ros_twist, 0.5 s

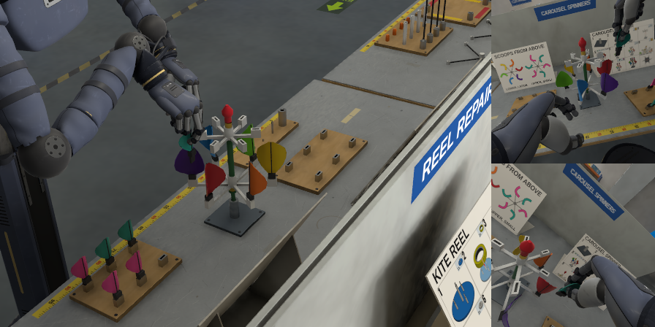R 397 -25 300, 6 -1 -100, 97 -22 6, 0, tips 15 42 124, 24 51 125, 6 52 124, -10 42 56, -22 42 51. L 257 218 209, -4 -42 -91, -100 9 0, 33, tips 15 -23 125, 23 -70 125, 6 -71 125, -10 -41 66, -22 -39 60. Base. Camera 983 -1290 1139, -29 78 -55, 95 31 -5

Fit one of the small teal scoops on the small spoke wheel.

right_twist: {linear: {x: 0.056, y: 0.101, z: 0.062}, angular: {x: 0.01, y: -0.04, z: 0.05}}
right_gripper: {position: 0.000}
right_thumb: {thumb_x: 0.000, thumb_y: 0.000, thumb_z: 0.000}
right_index: {index_x: 0.000, index_y: 0.000, index_z: 0.000}
right_middle: {middle_x: 0.000, middle_y: 0.000, middle_z: 0.000}
right_ring: {ring_x: 0.000, ring_y: 0.000, ring_z: 0.000}
right_little: {little_x: 0.000, little_y: 0.000, little_z: 0.000}
left_twist: {linear: {x: 0.000, y: 0.000, z: 0.000}, angular: {x: 0.00, y: 0.00, z: 0.00}}
left_gripper: {position: 0.033}
left_thumb: {thumb_x: 0.000, thumb_y: 0.000, thumb_z: 0.000}
left_index: {index_x: 0.000, index_y: 0.000, index_z: 0.000}
left_middle: {middle_x: 0.000, middle_y: 0.000, middle_z: 0.000}
left_ring: {ring_x: 0.000, ring_y: 0.000, ring_z: 0.000}
left_little: {little_x: 0.000, little_y: 0.000, little_z: 0.000}
cmd_vel: {linear: {x: 0.000, y: 0.000}, angular: {z: 0.000}}
